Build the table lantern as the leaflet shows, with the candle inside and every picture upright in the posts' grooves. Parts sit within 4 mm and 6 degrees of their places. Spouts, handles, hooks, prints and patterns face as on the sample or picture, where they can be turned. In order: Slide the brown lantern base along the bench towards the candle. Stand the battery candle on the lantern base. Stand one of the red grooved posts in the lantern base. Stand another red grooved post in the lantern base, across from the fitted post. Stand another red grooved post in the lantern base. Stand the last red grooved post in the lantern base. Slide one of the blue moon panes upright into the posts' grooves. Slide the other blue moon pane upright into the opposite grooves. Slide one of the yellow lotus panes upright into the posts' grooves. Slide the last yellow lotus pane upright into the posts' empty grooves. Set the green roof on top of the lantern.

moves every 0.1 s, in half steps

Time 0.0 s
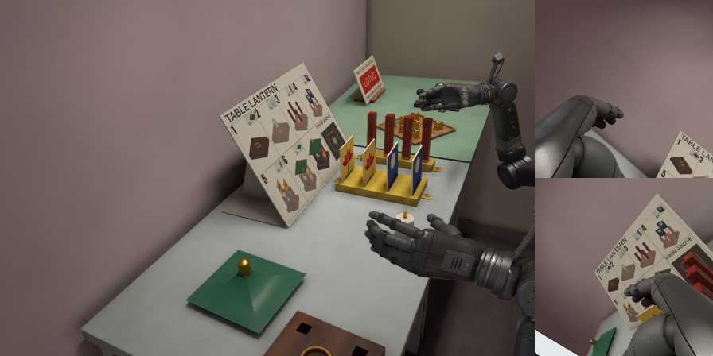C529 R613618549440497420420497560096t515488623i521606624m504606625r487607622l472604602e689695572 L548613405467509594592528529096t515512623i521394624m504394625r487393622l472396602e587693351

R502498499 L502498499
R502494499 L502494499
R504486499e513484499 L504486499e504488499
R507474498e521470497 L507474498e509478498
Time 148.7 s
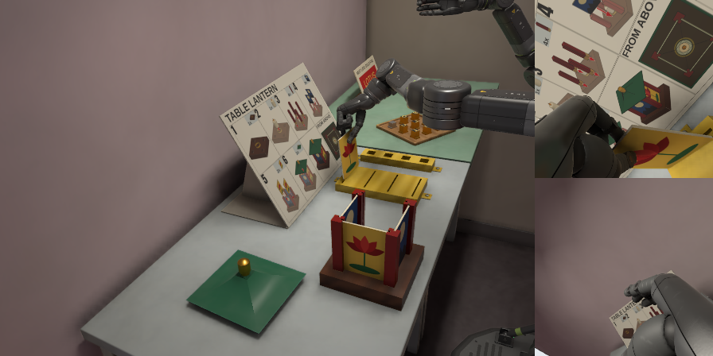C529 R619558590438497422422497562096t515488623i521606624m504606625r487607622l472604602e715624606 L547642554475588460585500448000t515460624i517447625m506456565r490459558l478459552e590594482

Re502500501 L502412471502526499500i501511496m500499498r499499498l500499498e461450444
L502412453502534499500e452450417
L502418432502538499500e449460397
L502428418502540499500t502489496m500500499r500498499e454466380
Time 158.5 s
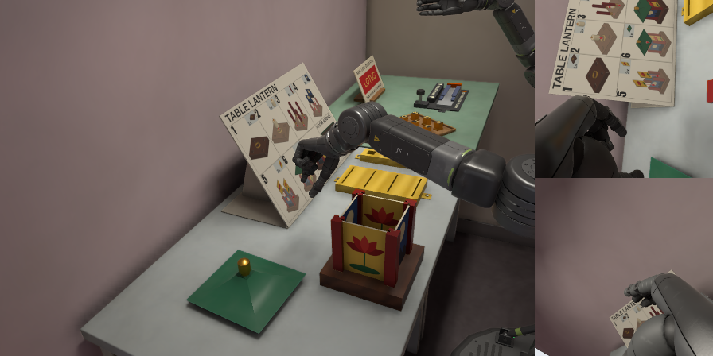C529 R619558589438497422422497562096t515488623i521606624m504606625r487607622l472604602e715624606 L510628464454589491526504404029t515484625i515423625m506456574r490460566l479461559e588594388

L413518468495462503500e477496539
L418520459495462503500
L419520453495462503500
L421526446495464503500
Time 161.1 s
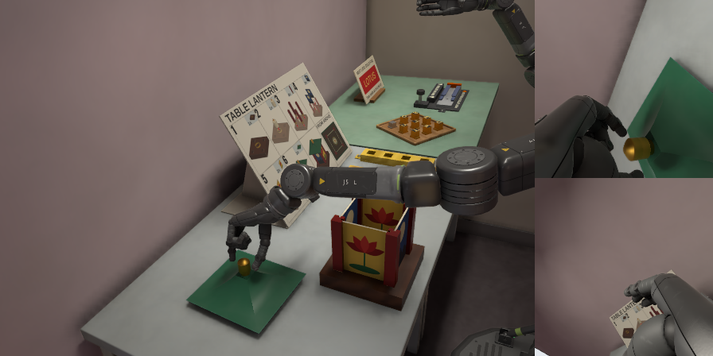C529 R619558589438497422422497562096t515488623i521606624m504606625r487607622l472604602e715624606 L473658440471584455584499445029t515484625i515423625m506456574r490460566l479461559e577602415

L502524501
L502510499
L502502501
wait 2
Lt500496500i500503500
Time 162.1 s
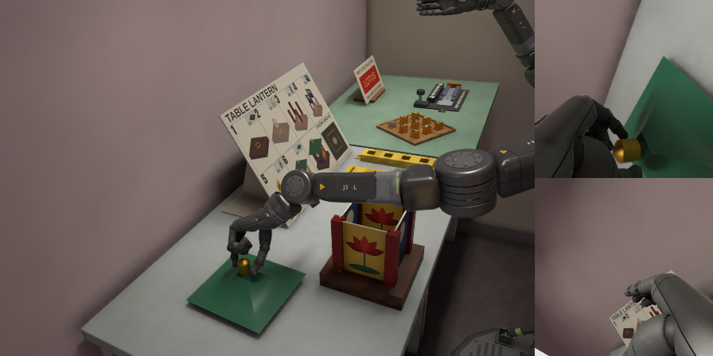C529 R619558589438497422422497562096t515488623i521606624m504606625r487607622l472604602e715624606 L473661440471584455584499445019t515477625i515429625m506456574r490460566l479461559e577604416

Lt500495500i500505500
Lt500495500i500505500
Lt500495500i500505500
Lt500498500i500503500
Lt500491497i501509497m500500499r500500499l500500499
Lt502481494i503518494m500500497r500500497l500500498
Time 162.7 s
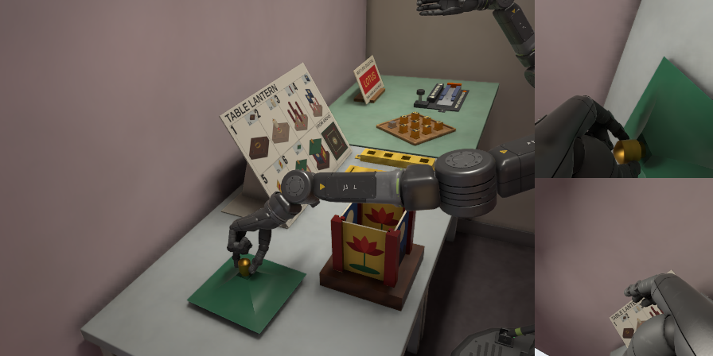C529 R619558589438497422422497562096t515488623i521606624m504606625r487607622l472604602e715624606 L473661440471584455584499445012t515472624i515434625m507456574r490460565l479461559e577604416

Lt502474490i504525490l501500497
Lt502475491i504524491m500500497r500500497
Lm500500497r500500497l501499497
Lm500500497r500500497
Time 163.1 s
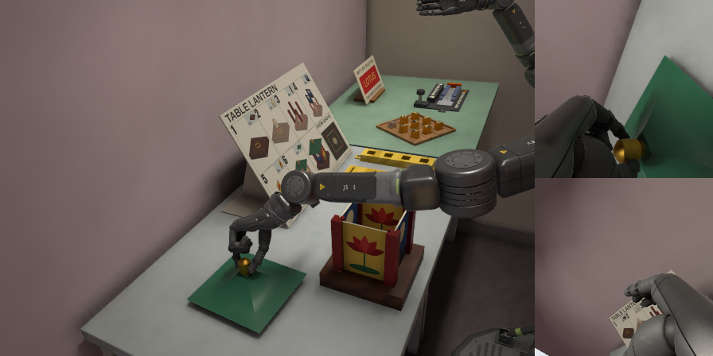C529 R619558589438497422422497562096t515488623i521606624m504606625r487607622l472604602e715624606 L473661440471584455584500445010t516471624i517435625m507456570r490460561l479461555e577604416

Lm500500497r500500497l500500498
Lm500500497r500500497l500500498
L502494499
L502476499m500500497r500499498l500499498
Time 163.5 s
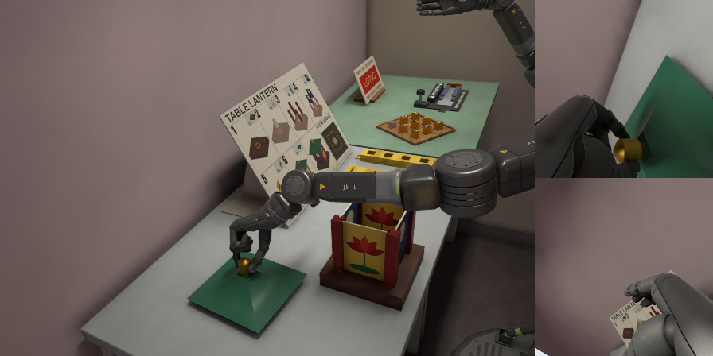C529 R619558589438497422422497562096t515488623i521606624m504606625r487607622l472604602e715624606 L474660440471584455584500445010t516471624i517435625m507456566r490460558l479460553e577604416

L502452499
L506424502
L512404508500498500500t503476492i502525491m500499498r499499499l500499499
L521392514
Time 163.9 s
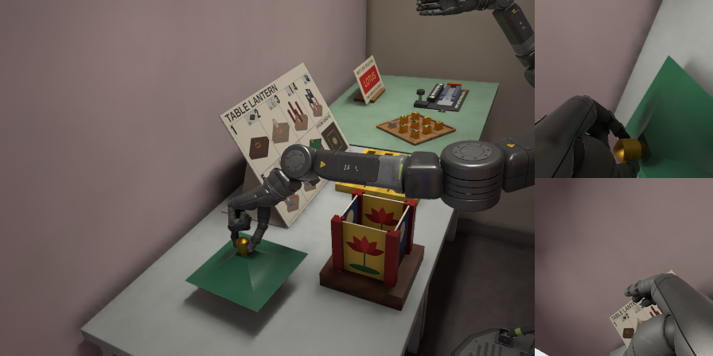C529 R619558589438497422422497562096t515488623i521606624m504606625r487607622l472604602e715624606 L475644441471584455584500446011t515471624i516435625m507456564r490459557l478459552e577598413

L530394519
L541400524t503476491i504524491r500499499l500499499e504454476
L552406531500498500500
L566416530
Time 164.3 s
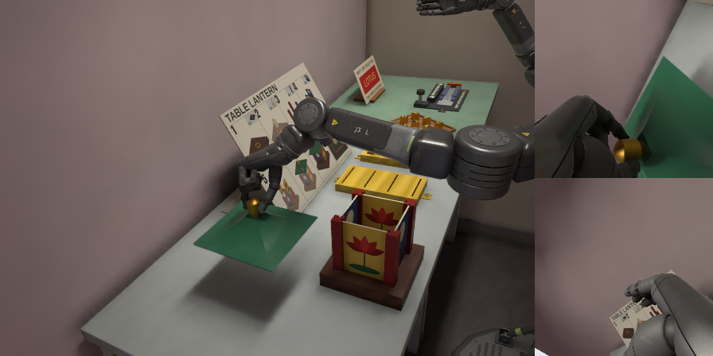C529 R619558589438497422422497562096t515488623i521606624m504606625r487607622l472604602e715624606 L484624447471584454585500447011t516471624i516435625m507455563r490458556l478458551e579589407

L578428527
L588438520501498498500
L595448515
L603460509501498498500
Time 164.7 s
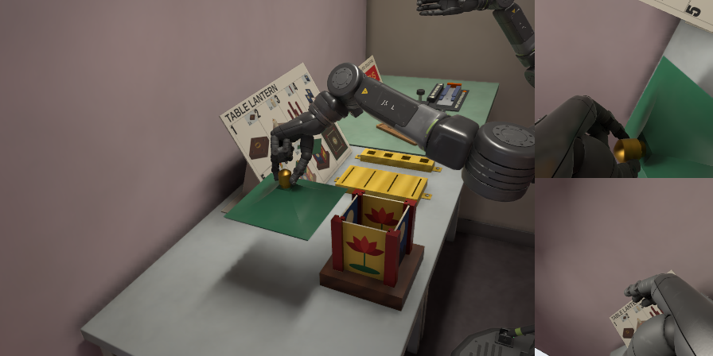C529 R619558589438497422422497562096t515488623i521606624m504606625r487607622l472604602e715624606 L502612451471584454585500447011t516471624i516435625m507455563r490458556l478458551e582585399

L606468506e522486458
L608478500
L609486496499498498500
L611494495
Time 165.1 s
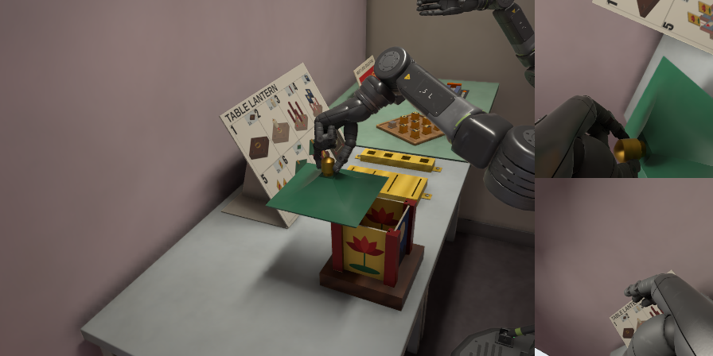C529 R619558589438497422422497562096t515488623i521606624m504606625r487607622l472604602e715624606 L524608451472584454585500448011t516471624i516435625m507455563r490458556l478458551e587584390

L609498494501498498500
L602506492
L585514494501498498500
L557522497
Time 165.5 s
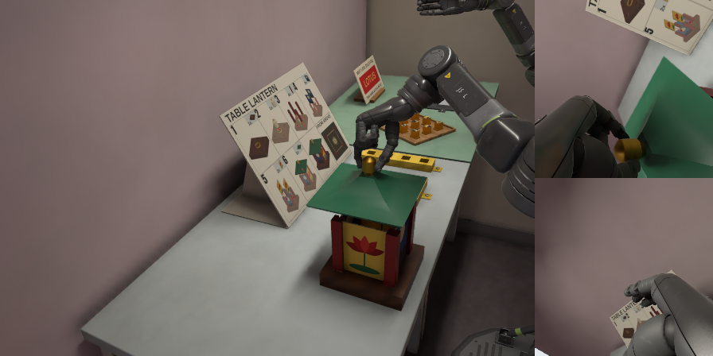C529 R619558589438497422422497562096t515488623i521606624m504606625r487607622l472604602e715624606 L544610450472584454586500449011t516471624i516435625m507455563r490458556l478458551e591585384

L530524498
L511518499
hold
hold
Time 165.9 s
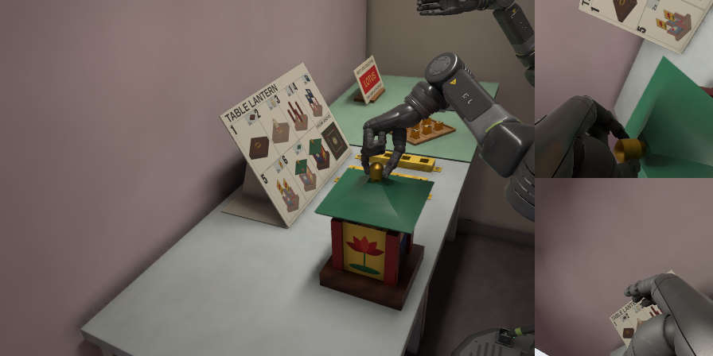C529 R619558589438497422422497562096t515488623i521606624m504606625r487607622l472604602e715624606 L546613450473584454586500449011t516471624i516435625m507455563r490458556l478458551e592586383

hold
L502508501499500502500
L500518500497502503500
L500522500
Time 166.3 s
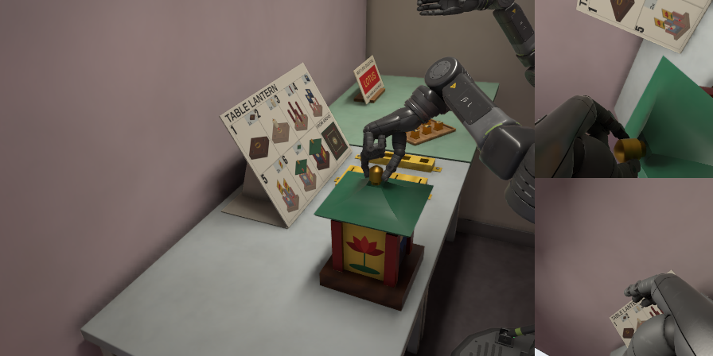C529 R619558589438497422422497562096t515488623i521606624m504606625r487607622l472604602e715624606 L546616450472584453586500448011t516471624i516435625m507455563r490458556l478458551e592587383

L501522498500502500500e505498495
L501522498e506498493
L502520499e503504497
L502512501
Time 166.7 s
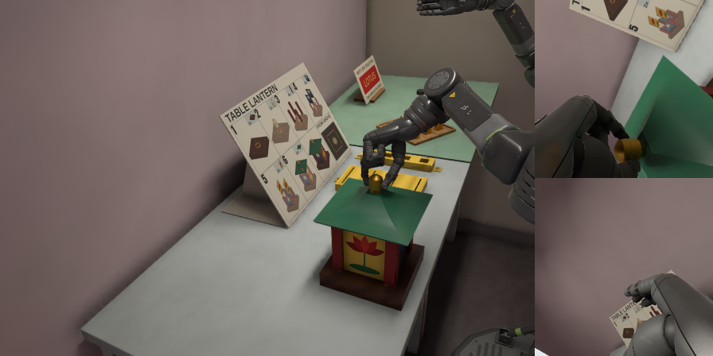C529 R619558589438497422422497562096t515488623i521606624m504606625r487607622l472604602e715624607 L546621450471584453585500448011t516471624i516435625m507455563r490458556l478458551e592587382

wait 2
Lt501482494i502519493r500499500
Lt500494498i500507498
Lt500501500i500499500r500501500
Lt501501500i501498500r500501500
Lt501501500i501498500
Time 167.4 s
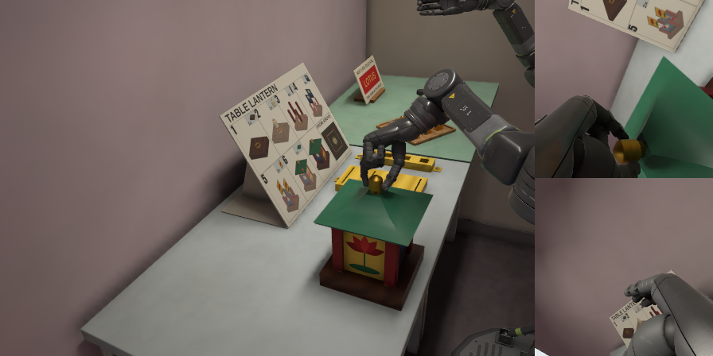C529 R619558589438497422422497562096t515488623i521606624m504606625r487607622l472604602e715624606 L546621450471584453585500448014t516473624i516433625m507455563r490458556l478458551e592587382

Lt501502500i501498500
Lt500506500i500495500m500500502r500500501l500501501
Lt500510500i500491500m500501506r500501504l501503503
Lt499509500i499493500l500501504
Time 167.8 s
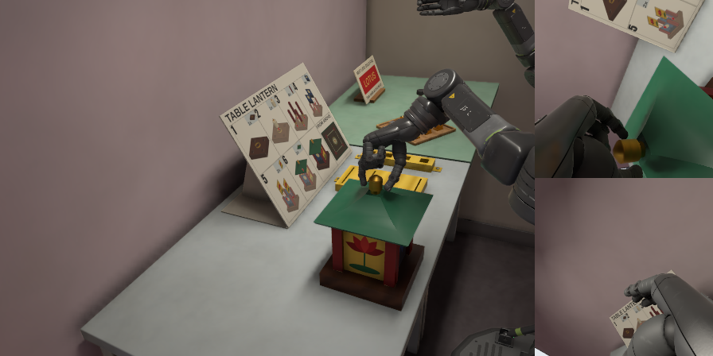C529 R619558589438497422422497562096t515488623i521606624m504606625r487607622l472604602e715624606 L546621450471584453585500448024t516480624i516426625m507456567r490459558l478460553e592587382

Lt499505500m500500506r500501507l501502504
Lm500500506l501501505
Li500499500r500500504l501501504
L501498498r500500502
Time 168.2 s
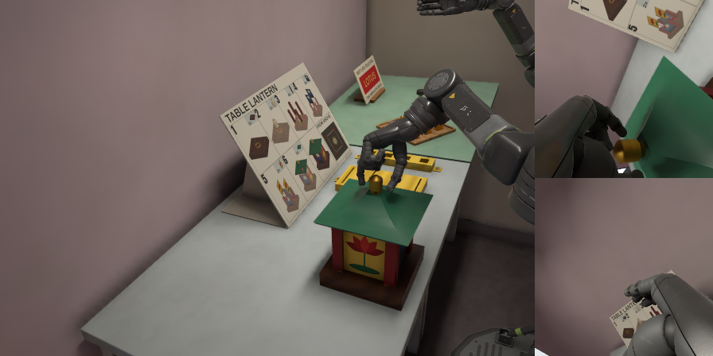C529 R619558589438497422422497562096t515488623i521606624m504606625r487607622l472604602e715624606 L546621450471584453585500448029t515483624i515423625m507456573r490460564l479461558e592587382

L501490498r500500502l500500502
L501480498
L502468501
L502456501m500500501
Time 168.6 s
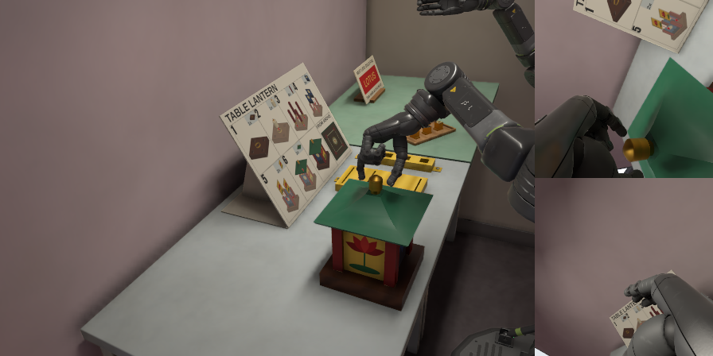C529 R619558589438497422422497562096t515488623i521606624m504606625r487607622l472604602e715624607 L546616450471584453585500448029t515483624i515423625m507456574r490460566l479461559e592586383

L504438499
L513426499
L534420499
L551422495
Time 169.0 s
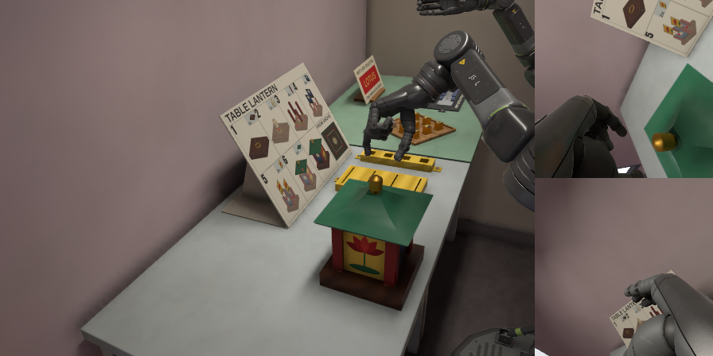C529 R619558589438497422422497562096t515488623i521606624m504606625r487607622l472604602e715624606 L550601450471584454585500448029t515483624i515423625m507456574r490460566l479461559e591582384

L563434490
L564450486
L551468487
L534478490
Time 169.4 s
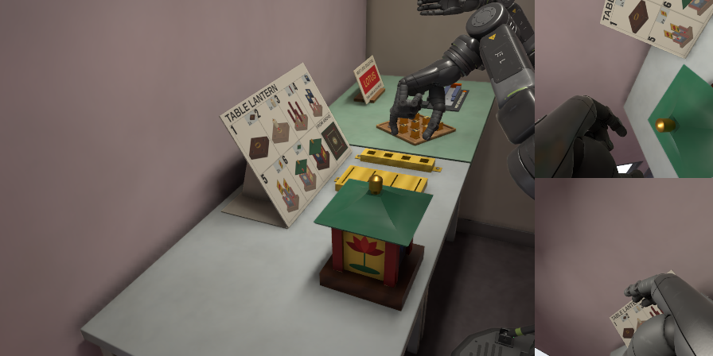C529 R619558589438497422422497562096t515488623i521606624m504606625r487607622l472604602e715624606 L562592448471584454585500448029t515483624i515423625m507456574r490460566l479461559e592578384

L516490494
hold
hold
hold
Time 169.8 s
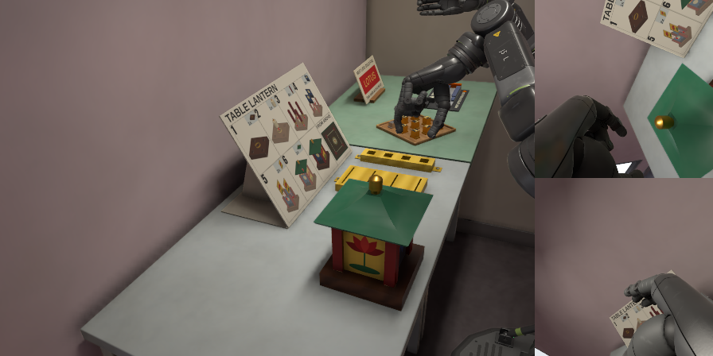C529 R619558589438497422422497562096t515488623i521606624m504606625r487607622l472604602e715624606 L563591448471584453585500448029t515483624i515423625m507456574r490460566l479461559e592578384

hold
hold
hold
L498498499
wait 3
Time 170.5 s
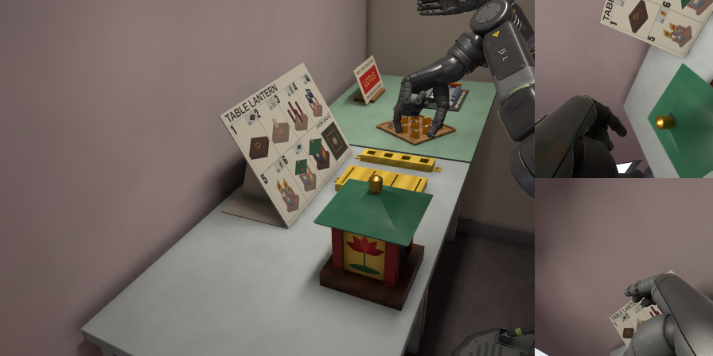C529 R619558589438497422422497562096t515488623i521606624m504606625r487607622l472604602e715624606 L563591448471584453585500448029t515483624i515423625m507456574r490460566l479461559e592578384

hold
hold
hold
hold
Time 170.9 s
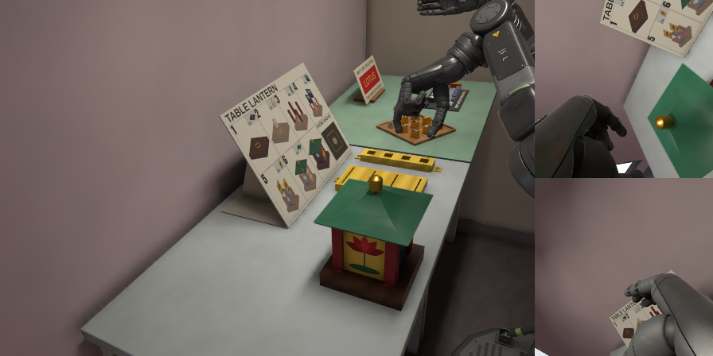C529 R619558589438497422422497562096t515488623i521606624m504606625r487607622l472604602e715624606 L563591448471584453585500448029t515483624i515423625m507456574r490460566l479461559e592578384

hold
hold
hold
hold
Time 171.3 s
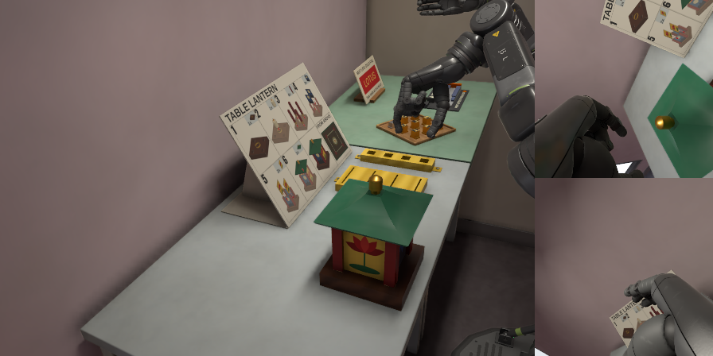C529 R619558589438497422422497562096t515488623i521606624m504606625r487607622l472604602e715624606 L563591448471584453585500448029t515483624i515423625m507456574r490460566l479461559e592578384

done
